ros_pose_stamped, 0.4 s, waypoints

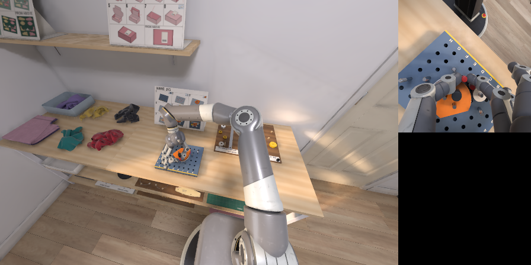R 421 382 76, -37 -22 -90, -65 75 9, 7, tips 0 -17 175, 30 94 176, 0 13 178, -30 95 176. Base. Camera 18 174 758, 67 15 -72, 21 -98 0
pose: {position: {x: 0.4212, y: 0.3821, z: 0.0755}, orientation: {x: 0.351, y: -0.910, z: 0.036, w: 0.217}}
gripper: {position: 0.0070}
thumb: {thumb_x: 0.0000, thumb_y: -0.0173, thumb_z: 0.1754}
index: {index_x: 0.0303, index_y: 0.0939, index_z: 0.1760}
middle: {middle_x: 0.0000, middle_y: 0.0130, middle_z: 0.1777}
ring: {ring_x: -0.0303, ring_y: 0.0949, ring_z: 0.1763}
base: {forward: 0.0000, left: 0.0000, turn_left: 0.000}

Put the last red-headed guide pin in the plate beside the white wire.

pose: {position: {x: 0.4214, y: 0.3824, z: 0.0649}, orientation: {x: 0.351, y: -0.910, z: 0.037, w: 0.217}}
gripper: {position: 0.0000}
thumb: {thumb_x: 0.0000, thumb_y: -0.0086, thumb_z: 0.1719}
index: {index_x: 0.0303, index_y: 0.0940, index_z: 0.1759}
middle: {middle_x: 0.0000, middle_y: -0.0006, middle_z: 0.1721}
ring: {ring_x: -0.0303, ring_y: 0.0948, ring_z: 0.1764}
